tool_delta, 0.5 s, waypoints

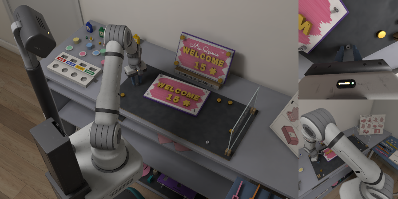R -135 1448 1436, 0 100 0, -89 0 -45, 28. Base. Camera 1487, -3 74 67, 100 5 0

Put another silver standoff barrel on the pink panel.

R500500517500500500480 B500500500
